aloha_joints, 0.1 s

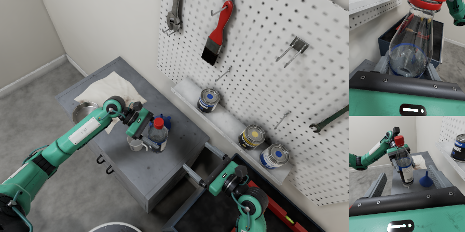R joints 43 21 -37 104 -87 60 -41, 570 48 392, 2 97 -24, 100 -1 4, 96. L joints 14 31 -2 110 -88 75 -51, 560 205 289, 29 -90 -34, -95 -30 -1, 66. Torso joints 863. Camera 306 2 1090, 40 26 -88, 69 -71 11
[0.243, 0.542, -0.036, 1.918, -1.535, 1.307, -0.894, 0.60, 0.748, 0.372, -0.644, 1.818, -1.511, 1.053, -0.716, 0.87, 0.863]

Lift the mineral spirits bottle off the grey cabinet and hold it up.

[0.246, 0.543, -0.036, 1.917, -1.528, 1.310, -0.894, 0.57, 0.689, 0.301, -0.672, 1.736, -1.504, 1.044, -0.843, 0.87, 0.863]
